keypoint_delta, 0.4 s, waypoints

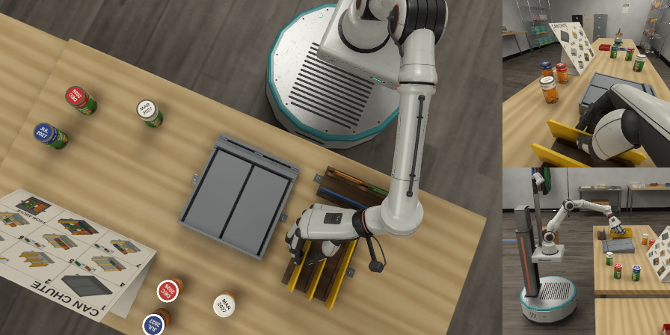R 139 1150 -44, -22 83 -52, -92 0 40, 2, tips 21 53 176, 34 75 178, 9 77 178, -14 57 93, -30 56 84. Base. Camera 1220, 1 99 16, 100 -1 0

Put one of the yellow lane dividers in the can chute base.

R490466513496500501504500497t502517494i498493497m500493497r500500493l501501494
